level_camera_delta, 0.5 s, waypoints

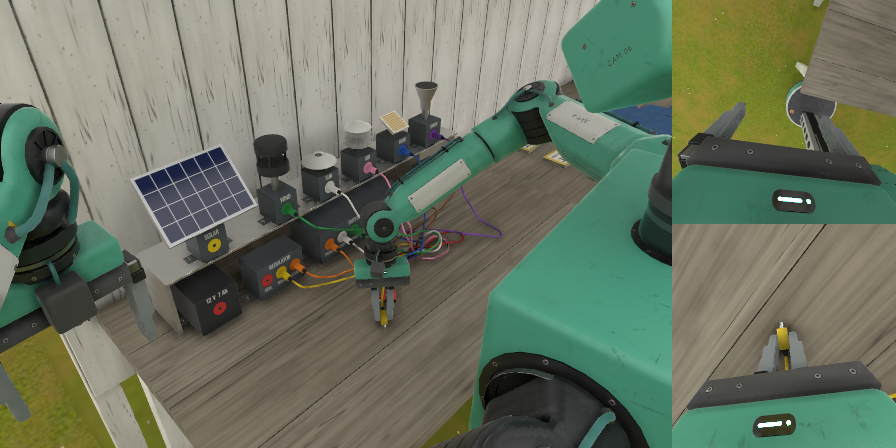R 64 796 805, 2 96 -27, -100 1 -4, 16. L -244 361 316, -1 100 0, 68 0 73, 110. Base. Camera 814, -3 57 82, 100 5 0

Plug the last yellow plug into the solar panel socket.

R495470499499506500484 L500500500 B500500500
